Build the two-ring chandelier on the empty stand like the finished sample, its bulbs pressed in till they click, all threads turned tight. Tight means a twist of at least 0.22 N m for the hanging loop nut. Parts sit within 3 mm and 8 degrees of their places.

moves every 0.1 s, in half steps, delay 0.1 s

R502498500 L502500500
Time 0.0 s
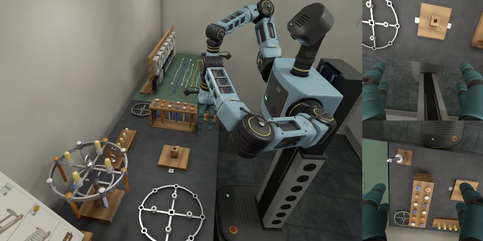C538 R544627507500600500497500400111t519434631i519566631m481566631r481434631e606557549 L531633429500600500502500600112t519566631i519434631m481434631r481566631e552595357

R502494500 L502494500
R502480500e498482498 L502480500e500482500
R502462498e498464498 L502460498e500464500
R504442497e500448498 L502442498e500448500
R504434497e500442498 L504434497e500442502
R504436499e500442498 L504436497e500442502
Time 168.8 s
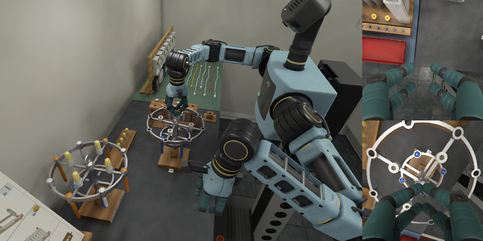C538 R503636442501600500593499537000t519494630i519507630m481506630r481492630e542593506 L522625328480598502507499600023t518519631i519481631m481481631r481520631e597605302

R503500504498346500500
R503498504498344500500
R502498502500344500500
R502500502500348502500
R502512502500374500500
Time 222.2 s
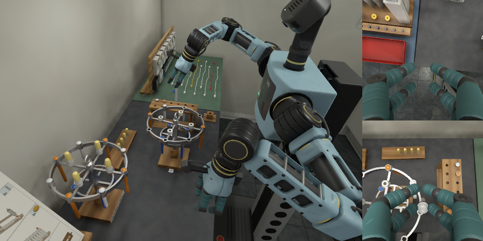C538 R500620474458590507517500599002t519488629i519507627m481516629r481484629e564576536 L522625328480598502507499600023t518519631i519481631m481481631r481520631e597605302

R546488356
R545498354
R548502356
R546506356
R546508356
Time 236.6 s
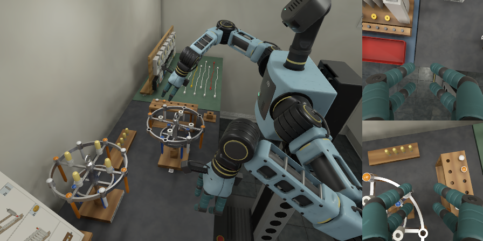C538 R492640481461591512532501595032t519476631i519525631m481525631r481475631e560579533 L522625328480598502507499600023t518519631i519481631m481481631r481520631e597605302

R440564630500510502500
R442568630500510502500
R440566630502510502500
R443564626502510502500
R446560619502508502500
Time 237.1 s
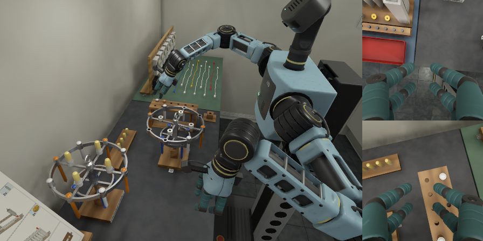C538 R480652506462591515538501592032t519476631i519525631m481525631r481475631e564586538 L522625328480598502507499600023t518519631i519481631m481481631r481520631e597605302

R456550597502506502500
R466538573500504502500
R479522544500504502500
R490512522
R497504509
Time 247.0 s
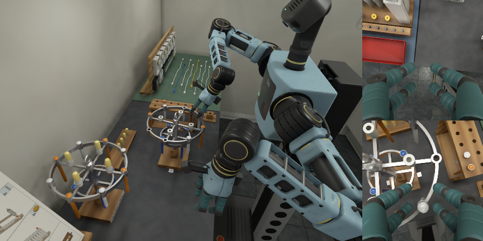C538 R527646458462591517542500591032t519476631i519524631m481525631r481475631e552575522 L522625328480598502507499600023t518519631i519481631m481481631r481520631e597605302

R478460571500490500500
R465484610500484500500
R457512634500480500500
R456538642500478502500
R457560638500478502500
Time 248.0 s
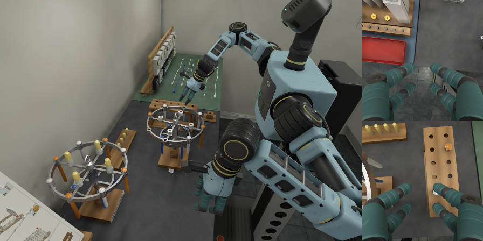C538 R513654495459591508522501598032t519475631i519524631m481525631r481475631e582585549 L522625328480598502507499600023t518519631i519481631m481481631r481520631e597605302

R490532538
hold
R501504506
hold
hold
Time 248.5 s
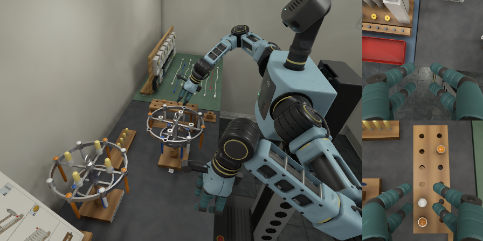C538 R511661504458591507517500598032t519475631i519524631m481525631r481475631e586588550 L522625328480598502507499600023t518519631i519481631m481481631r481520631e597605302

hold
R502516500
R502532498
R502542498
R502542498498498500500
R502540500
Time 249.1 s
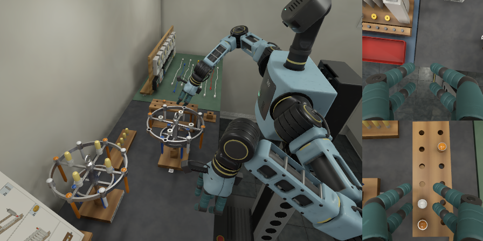C538 R510665503458591508517500598032t519475631i519524631m481525631r481475631e584589550 L522625328480598502507499600023t518519631i519481631m481481631r481520631e597605302

R504536499
R504526501500500500500
hold
hold
Rt500506500i500495500m500495500r500506500
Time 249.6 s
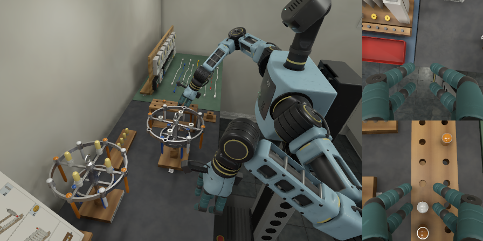C538 R511671503458591507517500599032t519475631i519524631m481525631r481475631e583591550 L522625328480598502507499600023t518519631i519481631m481481631r481520631e597605302

Rt500510500m500490500r500510500
Rt500505500i500495500r500505500
Rt500505500i500495500m500495500r500501500
Rt500501500i500499500m500499500r500502500
Rt500504499i500495498m500496498r500507498
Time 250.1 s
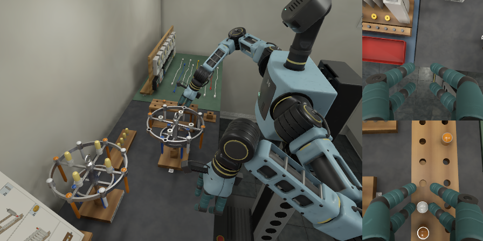C538 R511671503459591507517500599019t519483631i519518631m481517631r481480631e583591550 L522625328480598502507499600023t518519631i519481631m481481631r481520631e597605302

Rt500504498i500493497m500493497r500510497
hold
hold
Rt500503499i500496499m500493498r500509497
Ri500496499m500491498r500510497
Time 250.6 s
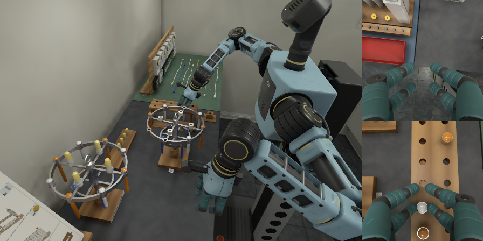C538 R511671503459591507517501599007t519488629i519512629m481515630r481483630e583591550 L522625328480598502507499600023t518519631i519481631m481481631r481520631e597605302

Rt500503499i500495499m500490497r500512496
Rt500503499i500496498m500489496r500512496
Ri500497499
Rt500501500
hold
R500494500
R500474500t500494503i500508504m500499501r500502501
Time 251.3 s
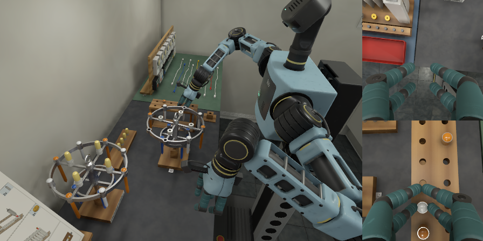C538 R511671503459591507517500599000t519492628i519506627m481515630r481484630e583591550 L522625328480598502507499600023t518519631i519481631m481481631r481520631e597605302

R500450500
R502426500e517476503
R502412500r500503500e521470506
R502406500r500504499
R502402500m500497499
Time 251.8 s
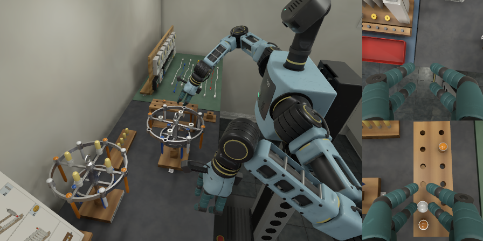C538 R511662503458591507517500599011t519486631i519514631m481517632r481483632e585588550 L522625328480598502507499600023t518519631i519481631m481481631r481520631e597605302

R498400490m500496499r500504499
R490394477r500504499
R480390453m500495499r500505499
R470390432r500505498e439440464
R463392415m500495498
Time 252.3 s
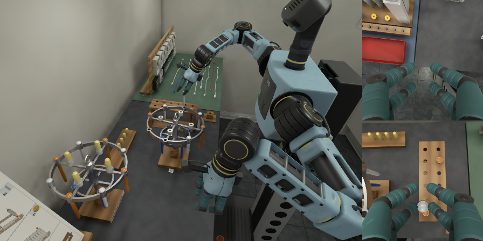C538 R509642500458591507517500599012t519486631i519514631m481517632r481484632e586582550 L522625329480598502507499600023t518519631i519481631m481481631r481520631e597604302

R459396406m500494498r500505498
R455404396r500505498
R452418387m500494498r500506498
R448438379m500493498
R445458372e409458396
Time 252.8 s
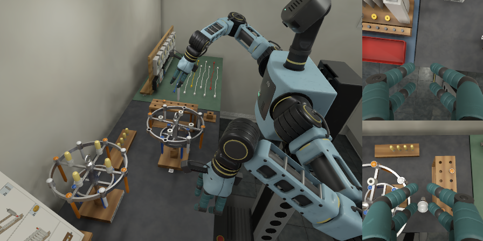C538 R501623482459591507517500599012t519486631i519514631m481516632r481484632e570570539 L522625328480598502507499600023t518519631i519481631m481481631r481520631e597605302

R442478368m500493497e413468387
R440492366m500493497r500507497
R440502366m500492497
R440508366
R440512366
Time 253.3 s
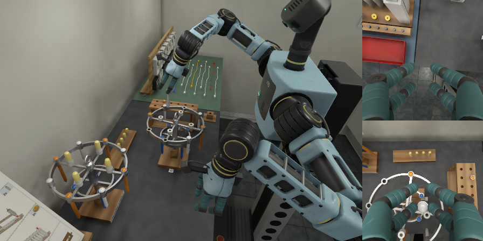C538 R489618456459591507517500598012t519486631i519514631m481516631r481484631e553564517 L522625328480598502507499600023t518519631i519481631m481481631r481520631e597605302

R443514370r500508497
R450514387m500492497
R462512411
R476508445m500491497
hold
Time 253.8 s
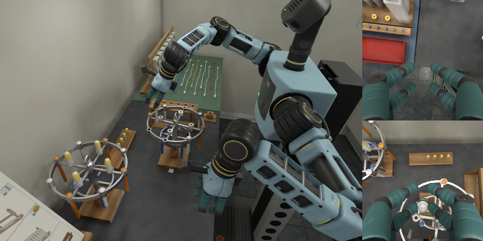C538 R478620432460591507517500598012t519486631i519514631m481516631r481484631e544568492 L522625328480598502507499600023t518519631i519481631m481481631r481520631e597605302

Rr500509497
R500500502
hold
Rm500490496
R500500500
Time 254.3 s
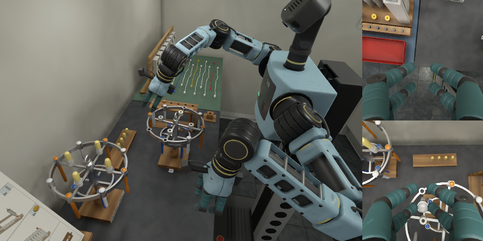C538 R476621429459591507517500599012t519486631i519514631m481516631r481484631e543569488 L522625328480598502507499600023t518519631i519481631m481481631r481520631e597605302

R492500501r500510497
R483502505
R473504507
R470506505m500490497
R478512504r500511497
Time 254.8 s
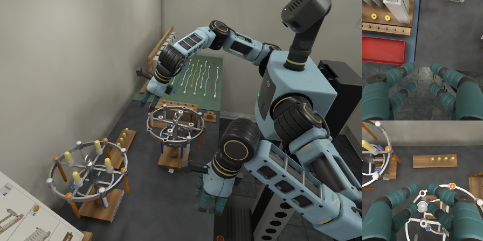C538 R474621429459591507517500599012t519486631i519514631m481515631r481484631e543570487 L522625328480598502507499600023t518519631i519481631m481481631r481520631e597605302

R488520502500500500500
R498528502m500489496
R502536502r500511496
R504552501
R502570502m500488496
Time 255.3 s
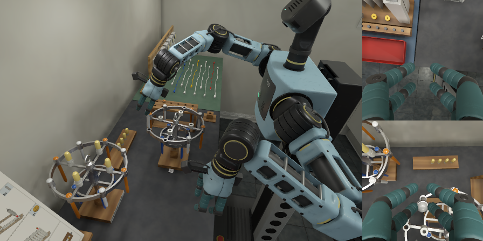C538 R471625429459591507517500599012t519486631i519514631m481516631r481485632e542572485 L522625328480598502507499600023t518519631i519481631m481481631r481520631e597605302

R502586502
R502592502
R505582503r500512495
R504564501m500487495
R505538503
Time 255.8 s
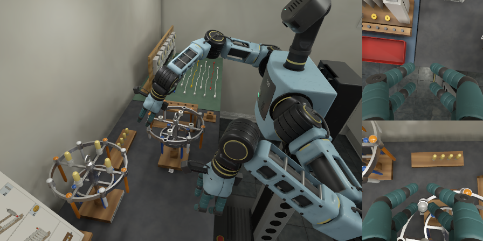C538 R471641429459591507517500599012t519486631i519514631m481516632r481485632e540579485 L522625328480598502507499600023t518519631i519481631m481481631r481520631e597605302

hold
hold
R502500502
hold
Rm500486495r500512495
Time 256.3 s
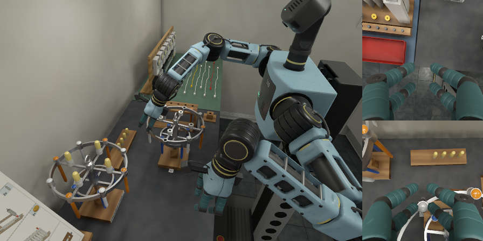C538 R471646429459591507517500599012t519486631i519514631m481516632r481485631e539581485 L522625328480598502507499600023t518519631i519481631m481481631r481520631e597605302

Rt500494500i500506500m500492495r500507495
Rt500490500i500511500m500498496r500501496
Rt500491500m500499496r500499497
Ri500506500m500501498r500498498
Rm500502499r500497499
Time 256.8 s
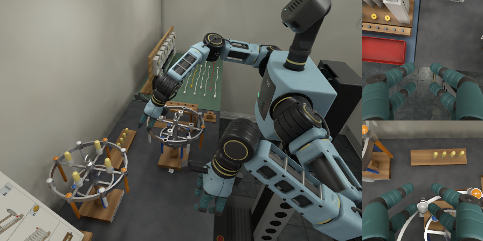C538 R471646429459591507517500599028t519478631i519522631m481516629r481483629e539581485 L522625328480598502507499600023t518519631i519481631m481481631r481520631e597605302

Rm500503500r500497500
R503494504m500506502r500495502
R503474504m500506503r500495503
R504454513m500505502
R508450547
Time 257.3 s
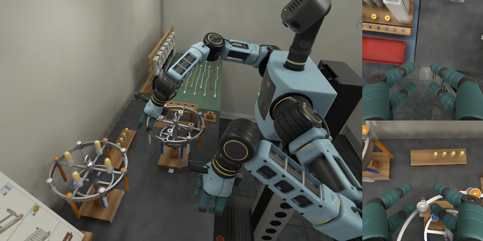C538 R471645429459591507517500599032t519476631i519524631m481521630r481478630e540581485 L522625328480598502507499600023t518519631i519481631m481481631r481520631e597605302

R513462587
R517478621e520470604
R519490641
R520498649
R522506650
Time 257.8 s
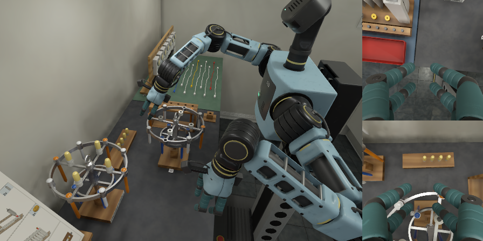C538 R472638444458591507517500599032t519476631i519524631m481524631r481476631e542575500 L522625328480598502507499600023t518519631i519481631m481481631r481520631e597605302

R522514648
R522522646
R521534644
R521542644
R521550641e559524579
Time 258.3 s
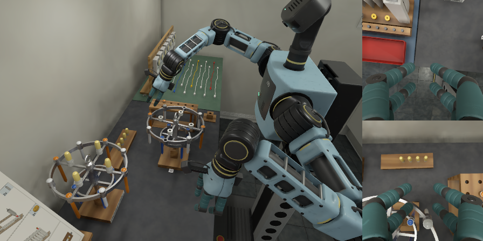C538 R476641473458591507517501599032t519476631i519524631m481524631r481476631e552576523 L522625328480598502507499600023t518519631i519481631m481481631r481520631e597605302

R521556641e560528573
R518558637e558526563
R520560635
R519560633
R518556625
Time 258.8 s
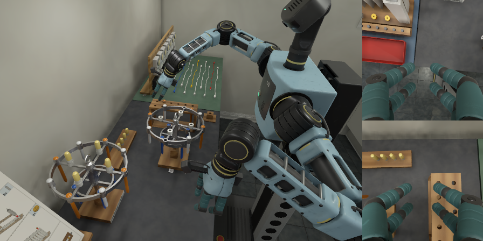C538 R479652500459591506517501599032t519476631i519524631m481524631r481476631e563581537 L522625328480598502507499600023t518519631i519481631m481481631r481520631e597605302

R514546605500500502500
R512534579
R508520547
R506510523
hold
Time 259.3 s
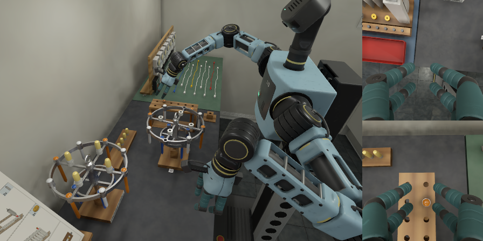C538 R481661519458591506517501599032t519476631i519524631m481524631r481476631e571586544 L522625329480598502507499600023t518519631i519481631m481481631r481520631e597605302

hold
hold
R502514500
R502530500502500500500
R502540500
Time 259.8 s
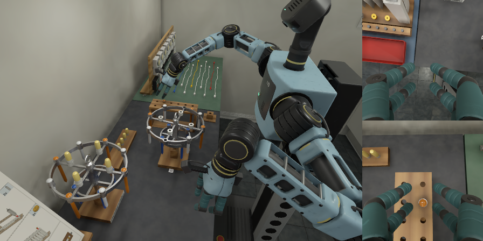C538 R482662520458591507517501599032t519476631i519524631m481524631r481476631e572587544 L522625328480598502507499600023t518519631i519481631m481481631r481520631e597605302

R502540500
R504538501
R502534502
R502524502
hold
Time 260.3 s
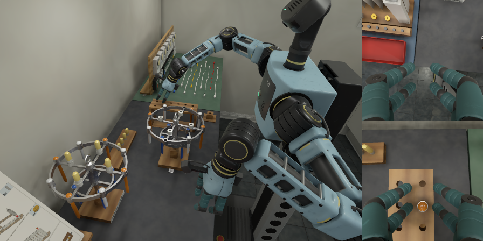C538 R482670520459591507517500599032t519476631i519524631m481524631r481476631e570589543 L522625328480598502507499600023t518519631i519481631m481481631r481520631e597605302

hold
Rt500505500i500495500m500495500r500505500
R504500499m500491500
Rt500505500i500495500m500496500r500505500
Rt500505500i500495500m500496500r500505500
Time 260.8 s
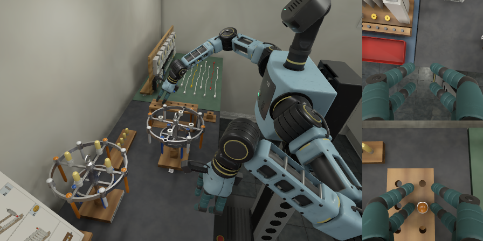C538 R482671520458591507517500599024t519480631i519521631m481519631r481479631e569590543 L522625328480598502507499600023t518519631i519481631m481481631r481520631e597605302

Rt500505500i500495500m500497500r500505500
Rt500502499i500496499m500497499r500504499
Rt500505498i500492497m500491497r500509497
Rt500507497i500488495m500487495r500513495
Rr500513495
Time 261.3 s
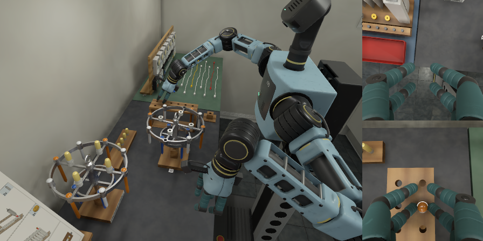C538 R482671520458591507517500599010t519486630i519513630m481516630r481484631e569590543 L522625328480598502507499600023t518519631i519481631m481481631r481520631e597605302

Rm500488496
hold
Ri500499500
R500494500e495494497
R500476500e502482500
R502454500
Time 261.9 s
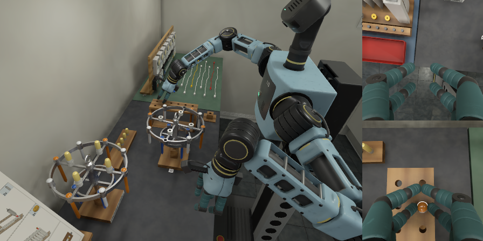C538 R482671520458591507517500599000t519491628i519506627m481515630r481484631e569590543 L522625328480598502507499600023t518519631i519481631m481481631r481520631e597605302

R502430500
R502416502
R502408502
R502406502
R502404500
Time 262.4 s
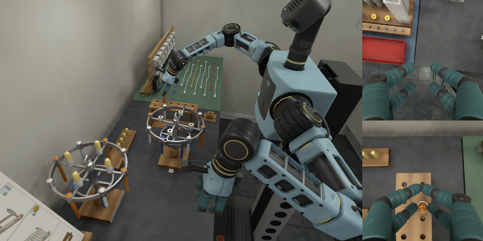C538 R482657520458591507517500599000t519491628i519505627m481515630r481484631e572585544 L522625328480598502507499600023t518519631i519481631m481481631r481520631e597605302

R502404500
R504404499
R509404492
R523410468
R542418440e516464499
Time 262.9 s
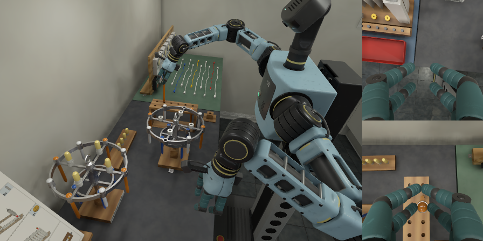C538 R482639520458591507517500599000t519491628i519505627m481515630r481484631e575580545 L522625328480598502507499600023t518519631i519481631m481481631r481520631e597605302

R560426416
R570432402
R575436395
R576440391
R576440391
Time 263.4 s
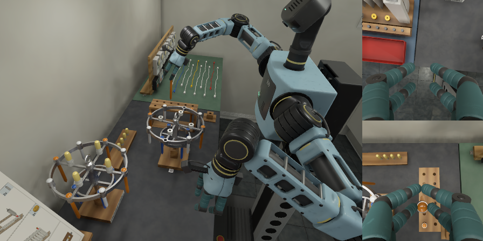C538 R493624503458590508517500599000t519491628i519505627m481515630r481484631e578573545 L522625328480598502507499600023t518519631i519481631m481481631r481520631e597605302

R576442391
R573444398e487452472
R569448405
R556458425
R541470444
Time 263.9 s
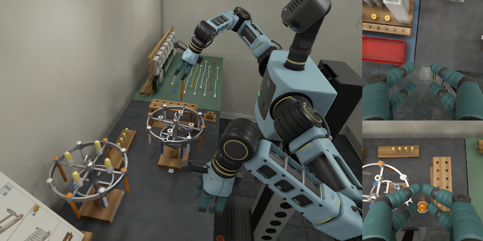C538 R507613483458590508517499599000t519491628i519505627m481515630r481484631e577565541 L522625328481598502507499600023t518519631i519481631m481481631r481520631e597605302

R525482467
R514492485
hold
hold
hold
R499500492
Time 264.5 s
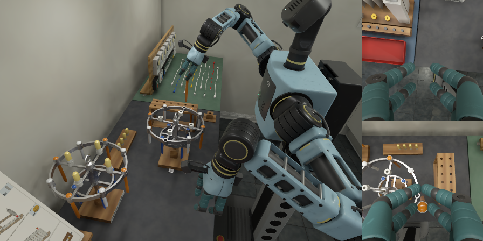C538 R511610477458591508517499599000t519491628i519505627m481515630r481484631e575562538 L522625328480598502507499600023t518519631i519481631m481481631r481520631e597605302

R495504483
R493506473
R493508473
R496514478
R498524490
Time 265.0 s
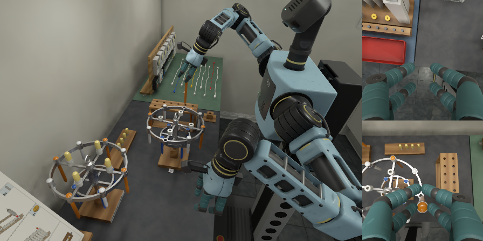C538 R510611473459591508517499599000t519491628i519505627m481515630r481484631e572561535 L522625328480598502507499600023t518519631i519481631m481481631r481520631e597605302

R502532498
R502540502
R502556502500500500500
R502576502e483520497
R502592502e482524499
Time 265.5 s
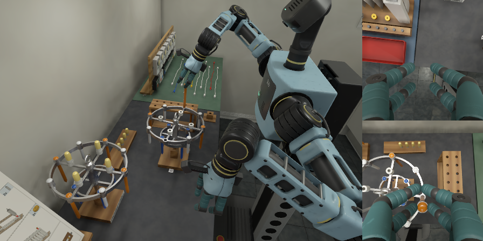C538 R509619472459591508517499599000t519491628i519505627m481515630r481484631e570563535 L522625328480598502507499600023t518519631i519481631m481481631r481520631e597605302

R504600501
R504602501
R504600501
R504586501
R504568501
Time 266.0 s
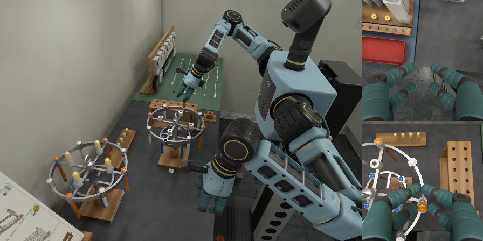C538 R509639472459591508517499599000t519491628i519505627m481515630r481484631e566568534 L522625328480598502507499600023t518519631i519481631m481481631r481520631e597605302

R504542501
R504522501
hold
hold
hold
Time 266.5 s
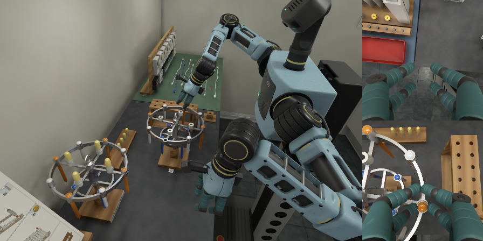C538 R509646472459591508517499599000t519491628i519505627m481515630r481484631e563572534 L522625328480598502507499600023t518519631i519481631m481481631r481520631e597605302

hold
Rt500499500i500501500m500490496r500510496
Rt500494501i500508502m500498498r500503498
Rt500487503i500516504m500506500r500495500
Rt500486503i500517504m500509501r500492501
Rm500509501r500491501
Rm500506501r500494501
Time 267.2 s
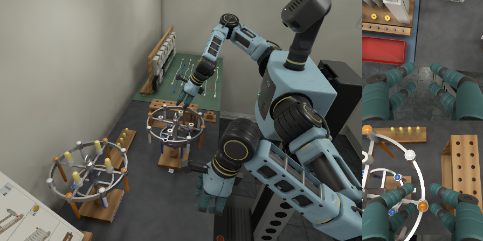C538 R509646472459591508517499599026t519478631i519520631m481521631r481479631e563572534 L522625328480598502507499600023t518519631i519481631m481481631r481520631e597605302

Rt500499500i500503500m500502500r500498500
hold
R502488502
R502468502
R507456515500494500500
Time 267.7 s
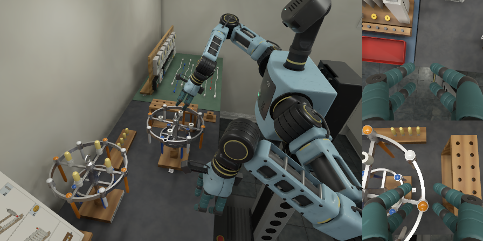C538 R509645472459591508517499599032t519476631i519524631m481524631r481476631e563572534 L522625328480598502507499600023t518519631i519481631m481481631r481520631e597605302

R517458538500482500500e556492541
R527478562500470500500e582512563
R534506579500462500500e600532574
R540534586500456500500e611554574
R540558586500454500500
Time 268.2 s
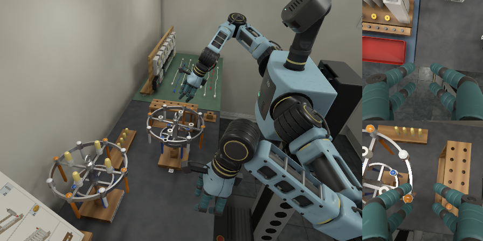C538 R513641481458591501502499600032t519476631i519524631m481524631r481476631e574572542 L522625328480598502507499600023t518519631i519481631m481481631r481520631e597605302

R539576583500456500500e611584556
R536590577500458500500e603588541
R532588567500462500500
R526578556500468502500
R519554539500478502500
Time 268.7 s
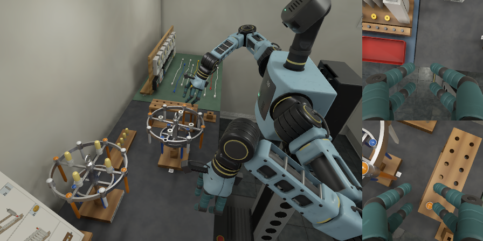C538 R519656496459591488473500596032t519476631i519524631m481524631r481476631e595587553 L522625329480598502507499600023t518519631i519481631m481481631r481520631e597605302

R512532524
R506514511
hold
hold
hold
hold
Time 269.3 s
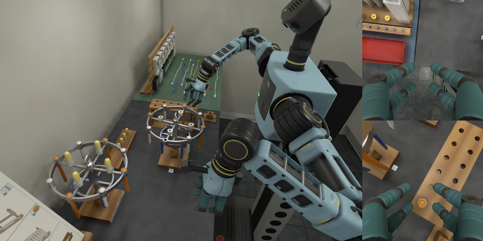C538 R521661500460590486466500594032t519476631i519524631m481524631r481476631e601592554 L522625328480598502507499600023t518519631i519481631m481481631r481520631e596605302

hold
hold
R502498498
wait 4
R502516502500498498500
R504532501
